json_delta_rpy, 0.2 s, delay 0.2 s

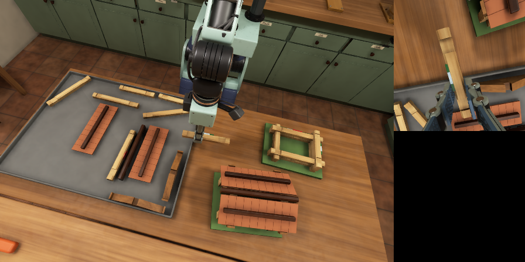R 544 31 137, 1 0 -100, 100 8 1, 20. Base. Camera 840 53 671, -49 -5 -87, -23 97 8

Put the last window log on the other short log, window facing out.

{"arm": {"position": {"x": -10.6, "y": 37.5, "z": 0.3}, "rotation": {"roll": -0.3, "pitch": -0.1, "yaw": 13.5}, "grip": 0.00}}
